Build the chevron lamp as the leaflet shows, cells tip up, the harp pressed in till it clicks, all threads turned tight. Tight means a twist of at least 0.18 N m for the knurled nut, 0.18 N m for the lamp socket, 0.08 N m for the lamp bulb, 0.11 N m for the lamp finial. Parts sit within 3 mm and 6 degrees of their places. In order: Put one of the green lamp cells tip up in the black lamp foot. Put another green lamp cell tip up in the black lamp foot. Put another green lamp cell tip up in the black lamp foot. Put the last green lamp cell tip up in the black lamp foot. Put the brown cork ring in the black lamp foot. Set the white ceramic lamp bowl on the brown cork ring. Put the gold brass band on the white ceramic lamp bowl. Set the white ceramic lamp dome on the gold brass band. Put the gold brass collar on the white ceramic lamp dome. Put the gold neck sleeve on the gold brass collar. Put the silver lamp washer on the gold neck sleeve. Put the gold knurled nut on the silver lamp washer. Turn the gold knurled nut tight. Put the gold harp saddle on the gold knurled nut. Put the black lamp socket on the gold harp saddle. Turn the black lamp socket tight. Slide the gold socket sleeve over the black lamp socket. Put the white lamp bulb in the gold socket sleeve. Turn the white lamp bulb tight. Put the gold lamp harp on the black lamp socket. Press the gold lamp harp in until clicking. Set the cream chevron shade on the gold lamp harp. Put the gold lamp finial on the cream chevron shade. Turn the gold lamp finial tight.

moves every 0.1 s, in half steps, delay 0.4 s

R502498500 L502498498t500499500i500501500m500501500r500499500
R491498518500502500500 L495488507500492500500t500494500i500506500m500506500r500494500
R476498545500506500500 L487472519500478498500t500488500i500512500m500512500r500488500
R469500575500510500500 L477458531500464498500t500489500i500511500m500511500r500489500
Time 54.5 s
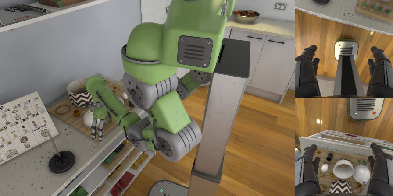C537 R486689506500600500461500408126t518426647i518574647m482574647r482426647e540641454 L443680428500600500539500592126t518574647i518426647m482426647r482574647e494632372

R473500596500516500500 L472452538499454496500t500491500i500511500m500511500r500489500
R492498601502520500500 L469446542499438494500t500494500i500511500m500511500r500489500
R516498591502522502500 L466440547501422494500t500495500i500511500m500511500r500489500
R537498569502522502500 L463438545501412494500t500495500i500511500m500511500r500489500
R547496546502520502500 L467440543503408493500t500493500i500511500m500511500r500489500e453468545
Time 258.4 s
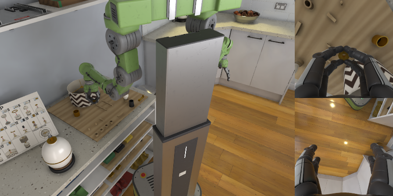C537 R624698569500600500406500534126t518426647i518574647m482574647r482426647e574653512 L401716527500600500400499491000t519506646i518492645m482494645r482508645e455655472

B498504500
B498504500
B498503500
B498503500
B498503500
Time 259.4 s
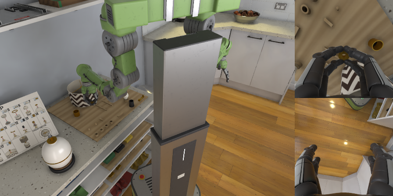C537 R621698565500600500406500534126t518426647i518574647m482574647r482426647e572653509 L398716523500600500400500491000t519506646i518492645m482494645r482508645e453655469

hold
L481488471
L459476442
L440466417500498500500
L430462403
L429464401500496500500
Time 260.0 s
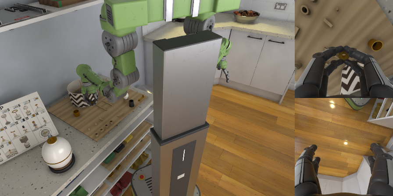C537 R621698565500600500406500534126t518426647i518574647m482574647r482426647e572653508 L398716523500600500400500491000t519506646i518492645m482494645r482508645e453655468

L437470412
L451476430498498500500
L463478444498498500500
L466474435498498500500
L462468415498498500500
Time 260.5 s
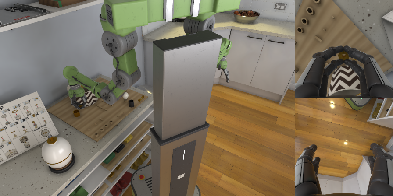C537 R621698565500600500406500534126t518426647i518574647m482574647r482426647e572653508 L382707501500600501401500489000t519506646i518492645m482494645r482508645e448653463

L459460398498496500500
L460458389
L464462399500496500500
L469470416
L475476431498498500500
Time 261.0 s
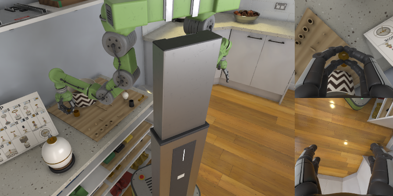C537 R621698565500600500406500534126t518426647i518574647m482574647r482426647e572653508 L371700482500600500401500487000t519506646i518492645m482494645r482508645e444650459

L478476437498498500500
L477470419498496500500
L475460393498496500500
L472458377500496500500
L471458371500496500500
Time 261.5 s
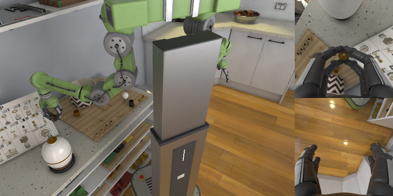C537 R621698565500600500406500534126t518426647i518574647m482574647r482426647e572653508 L363692459500600500401500485000t519506646i518492645m482494645r482508645e437646453

L473458371498496500500
L473460371498496500500
L473460371498496500500
L475462372498496500500
L476466378
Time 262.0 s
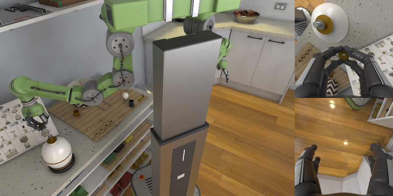C537 R621698565500600500406500534126t518426647i518574647m482574647r482426647e572653509 L356682430500600501402500481000t519506646i518492645m482494645r482508645e428638443

L478470388498498500500
L482476410
L488482431498498502500
L491486449
L493486461
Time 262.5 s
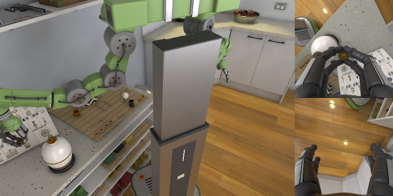C537 R621698565500600500406500534126t518426647i518574647m482574647r482426647e572653509 L349673397501600500402501478000t519506646i518492645m482494645r482508645e416625426

L496492478
L501496492
hold
hold
hold
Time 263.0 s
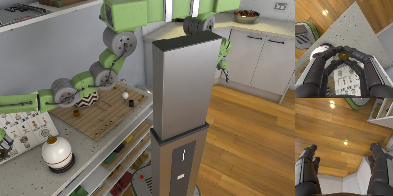C537 R621698564500600500406500534126t518426647i518574647m482574647r482426647e572653509 L345669381500600500403500477000t519506646i518492645m482494645r482508645e411619419

hold
L505498503
hold
L505498503
hold
hold
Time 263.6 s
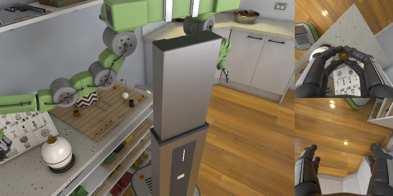C537 R621698564500600500406500534126t518426647i518574647m482574647r482426647e572653508 L345669380500600500403500477000t519506646i518492645m482494645r482508645e411619419

hold
B501498500
B505492500
B511481500
B518469500
B524458500
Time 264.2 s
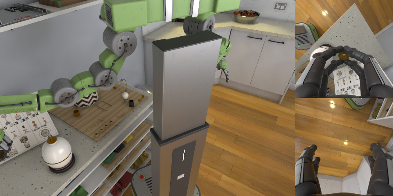C537 R621698564500600500406500534126t518426647i518574647m482574647r482426647e572653509 L346669381500600500403500477000t519506646i518492645m482494645r482508645e412619419

B529450500
B532446500
B533444501
B532445501
B529449500
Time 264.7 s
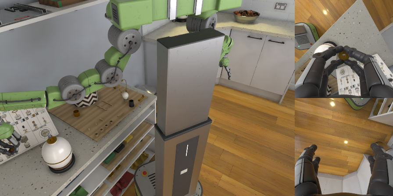C537 R630697577500600500406500534126t518426647i518574647m482574647r482426647e584653525 L355669394500600500403500477000t519506646i518492645m482494645r482508645e424620436

B526456500
B521464500
B515474500
B508485500
hold
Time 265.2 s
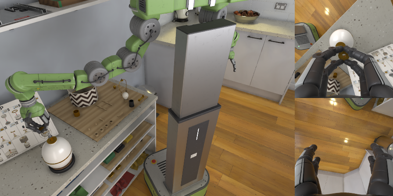C537 R649698606500600499406500534126t518426647i518574647m482574647r482426647e601653551 L374669422500600499403500477000t519506646i518492645m482494645r482508645e441619461

hold
hold
hold
hold
hold
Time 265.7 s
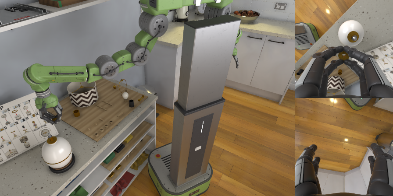C537 R656699615499600499406500534126t518426647i518574647m482574647r482426647e606653558 L381668431500600499403499477000t519506646i518492645m482494645r482508645e446619468

hold
hold
hold
hold
L492504489500514500500
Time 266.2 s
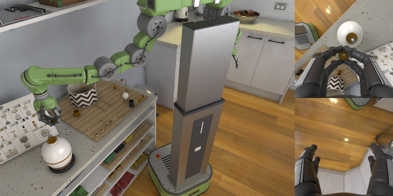C537 R655698614500600500406500534126t518426647i518574647m482574647r482426647e606653558 L380669430500600499403500477000t519506646i518492645m482494645r482508645e446619468

L487506482500530500500
L484508479500542500500
L484510479500546502500
L484512477500546502500
L484514477498544502500
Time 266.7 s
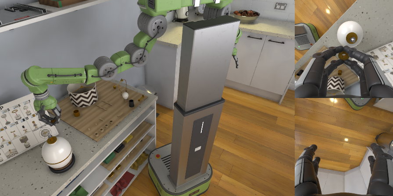C537 R655698614500600500406500534126t518426647i518574647m482574647r482426647e606653558 L379670428500600500401500484000t519506646i518492645m482494645r482508645e444617467

L487520482498532502500
L492524489500520500500
L497516494
L500504500498502502500
hold
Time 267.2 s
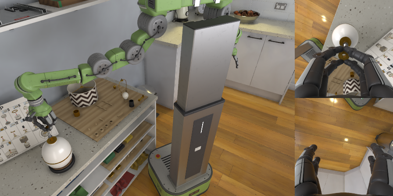C537 R655698614500600500406500534126t518426647i518574647m482574647r482426647e606653558 L374674423500600500403500523000t519506646i518492645m482494645r482508645e440611462

L502496502
hold
hold
L504500499
L504502499
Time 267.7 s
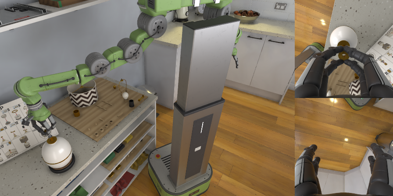C537 R655698614500600500406500534126t518426647i518574647m482574647r482426647e606653558 L373677422500600500404500529000t519506646i518492645m482494645r482508645e439611462

L504506499502500500500
L504510499
L504512499
L502512500
hold
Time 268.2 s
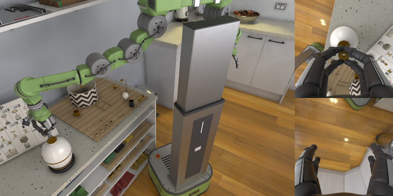C537 R655698614500600500406500534126t518426647i518574647m482574647r482426647e606653558 L373678421500600500404500529000t519506646i518492645m482494645r482508645e439611462

L502502502i500506498m500506498r500495499
Lt499497498i500505498m500504498r500496499
Lt499497499
L502498500498492500500i500505498
L502504500500454500500
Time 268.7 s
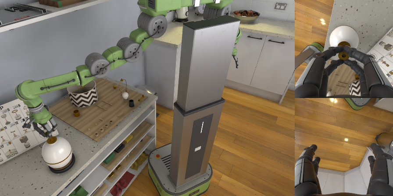C537 R655698614500600500406500534126t518426647i518574647m482574647r482426647e606653558 L374680421500600500404500529000t519506646i518492645m482494645r482508645e439611461

L504512501500414500500
L504512501500404500500
L504510501500428500500t500495498i500507498m500506498r500494498
L502504500500498500500i500508497m500507497r500493497
L502502500500568500500i500506498r500494498
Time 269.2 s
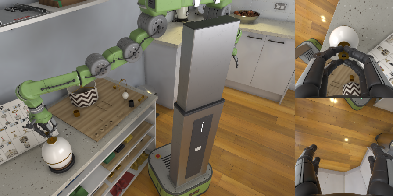C537 R655698614500600500406500534126t518426647i518574647m482574647r482426647e606653558 L374682421500600500400500498000t519506646i518492645m482493645r482508645e439613462

L502502500500604500500t499494498i500508497m500508497r500493498
L502502498500612500500m500508497r500493497
L502502498500612500500t499494497
L500502498500612500500i500509497m500508497r500492497
L500500498500612500500
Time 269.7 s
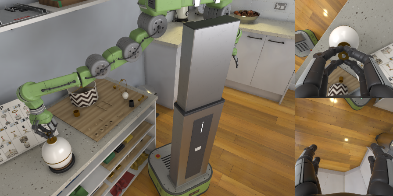C537 R655698614500600500406500534126t518426647i518574647m482574647r482426647e606653558 L374683422500600500400500510000t519505646i518492646m482494645r482507645e439612462

L500500500500612500500
L500502500500612500500
L500502500502606500500t499495498i500508496m500507497
L500502500502582500500t499500499i500503498m500502498r500497498
L500502500500552502500t499508501i500495500m500493501r500505500
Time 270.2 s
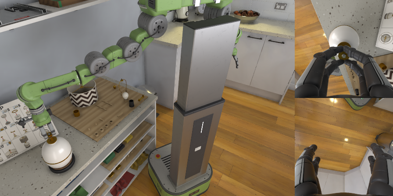C537 R655698614500600500406500534126t518426647i518574647m482574647r482426647e606653558 L374683422500600500456500590000t519504645i518493646m482495645r482507646e438609461

L500500500500526502500t499513501i500489501m500487501r500510501
Lt499513501i500488501m500487501r500511501
Lt500510500i500490501m500488501r500510501
L500500502t500503500i500496500m500494501r500504500
Li500499500m500499500r500501500
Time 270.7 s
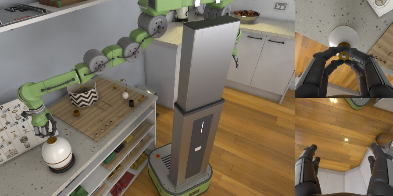C537 R655698614500600500406500534126t518426647i518574647m482574647r482426647e606653558 L374683422500600500517500598006t519511646i518489646m482490645r482511646e438607461

Li500501500m500501500r500499500
Lt500499500
hold
L504498499500490500500
L504498501500474500500
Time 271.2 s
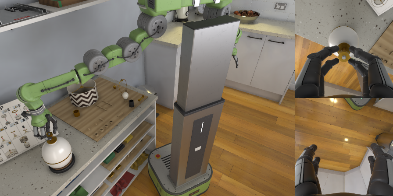C537 R655698614500600500406500534126t518426647i518574647m482574647r482426647e606653558 L373683422500600500518500598022t518519646i518481646m482480646r482519646e438607461

L504498501500446500500
L504500501500414500500
L504500499500392500500
L502498500500384500500
L500496500500382500500
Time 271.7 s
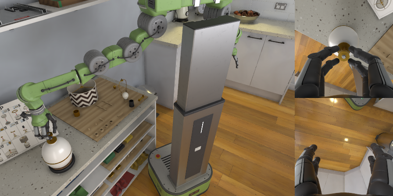C537 R655698614500600500406500534126t518426647i518574647m482574647r482426647e606653558 L373683422500600500498500600021t518519646i518482646m482481646r482519646e438608461

L502498502500382498500
L502498502500384498500
L502498502500384500500
L502498500498384500500
L502498500500382500500
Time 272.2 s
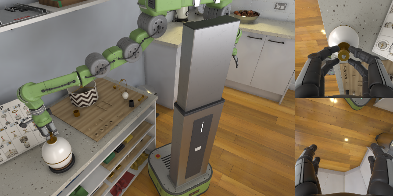C537 R655698614500600500406500534126t518426647i518574647m482574647r482426647e606653558 L373683422500600500413500550021t518519646i518482646m482481646r482519646e439612461

L502498502500382500500
L502498500500382500500
L502500502500384500500
L502498500500384500500
L504498501500384500500
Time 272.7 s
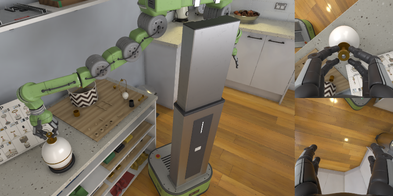C537 R655698614500600500406500534126t518426647i518574647m482574647r482426647e606653558 L373683422500600500414500448021t518519646i518482646m482481646r482519646e439614462

L502496500500382500500
L502498502500382500500
L502498500500382500500
L502498502500384500500
L502496500500384500500
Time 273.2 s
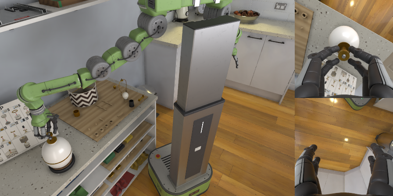C537 R655698614500600500406500534126t518426647i518574647m482574647r482426647e606653558 L374684422500600500503500400021t518519646i518482646m482481646r482519646e439616462

L502498502500384500500
L502498500500382500500
L502500502500382500500
L502498500500382500500
L502496500500384500500
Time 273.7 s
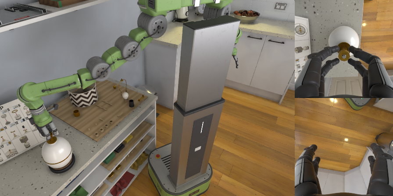C537 R655698614500600500406500534126t518426647i518574647m482574647r482426647e606653558 L373683422500600500589500454021t518519646i518482646m482481646r482519646e439616462

L502498500500384500500
L504500501500400500500t500496500i500505500m500504500r500496500
L502498502500430502500
L502498500500460502500t500496500i500505500m500504500r500495500
L502498500500484500500t500496500i500505500m500504500r500495500
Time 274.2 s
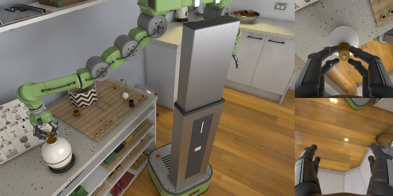C537 R655698614500600500406500534126t518426647i518574647m482574647r482426647e606653558 L373684422501600500583499555021t518519646i518482646m482481646r482519646e439616462

Lt500496500i500505500m500504500r500495500
L502498502t500496500i500505500m500504500r500495500
Lt500496500i500501500m500504500r500500499
Lt500496500i500500499m500504500r500500499
L502498502500526500500t500501500i500502499m500501500r500498499
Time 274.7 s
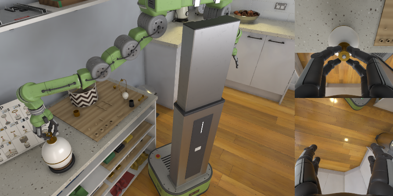C537 R655698614500600500406500534126t518426647i518574647m482574647r482426647e606653558 L373684422500600500559500581008t518512646i518488647m482487646r482513647e439616462

L502498502500572500500t500498499i500508498m500505498r500492498
L502498502500606500500t500494497i500513495m500509495r500487495
L502498502500620502500m500509496r500489496
L502498502500622502500
L502496502500620500500
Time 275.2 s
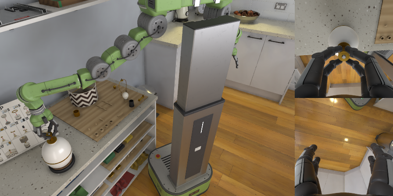C537 R655698614500600500406500534126t518426647i518574647m482574647r482426647e606653558 L374684422500600500576500565003t518509646i518490646m482491646r482511646e439616462

L502496502500620500500
L502496502500620500500
L502496502500622500500
L502496502500620500500
L502496502500620502500
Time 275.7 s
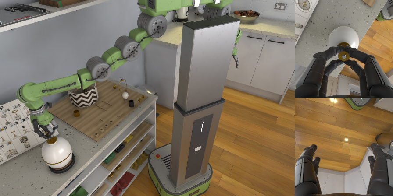C537 R655698614500600500406500534126t518426647i518574647m482574647r482426647e606653558 L373684422500600500593500463000t519507646i518493646m482493645r482508645e439616462

L502496502500620502500
L502496502498622500500e502502500
L502496502498622500500
L502496500500620500500
L502498500500620500500
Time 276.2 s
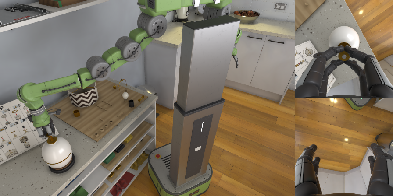C537 R655698614500600500406500534126t518426647i518574647m482574647r482426647e606653558 L374684422500600501510501401000t519507646i518493646m482493645r482508645e439615462

L502496500500620500500
L502496502500620500500e502498500
L500496502500622500500
L500496502500622502500
L502496502500620502500
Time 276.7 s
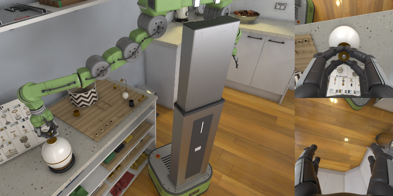C537 R655698614500600500406500534126t518426647i518574647m482574647r482426647e606653558 L374684422500600500416500445000t519507645i518493646m482493645r482508645e439614462

L502498502500620500500
L500498502500620500500
L502496502500620500500
L502496502500620500500
L502498502500620500500
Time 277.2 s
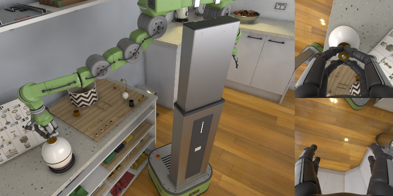C537 R655698614500600500406500534126t518426647i518574647m482574647r482426647e606653558 L374684422500600500413500549000t519507645i518493646m482493645r482507645e439612462

L502496502500602500500t500497499i500507497m500505498r500494498
L502496502500572500500t500503500i500500499m500498500r500501500
L502496502500540500500t499509501i500492501m500491501r500508501
Lt499511501i500489501m500489501r500511501
L502498502500504502500t499510501i500489501m500489501r500511501
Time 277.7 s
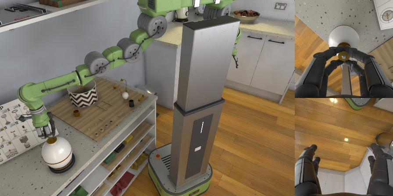C537 R655698614500600500406500534126t518426647i518574647m482574647r482426647e606653558 L374684422500600500499500600000t519507645i518493646m482493645r482507645e439609462

Lt500504501i500494501r500506501
L502500500t500501500i500498500m500498500r500502500
L502498500500490500500
L502498500500474500500m500501500
L502498500500446500500
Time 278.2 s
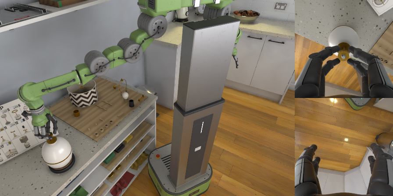C537 R655698614500600500406500534126t518426647i518574647m482574647r482426647e606653558 L373684422499600500517500598022t518519647i518481647m482481646r482519647e439609462

L502498502500412500500
L504498501500390500500
L502498502500384500500
L502498500500384500500
L502498500500384500500
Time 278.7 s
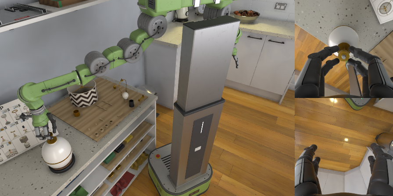C537 R655698614500600500406500534126t518426647i518574647m482574647r482426647e606653558 L373684422500600500479500598021t518519647i518481647m482481646r482519646e439610462

L502498500500382500500
L502498500500382500500
L502498502500384500500
L502498502500384500500
L502498502500382500500
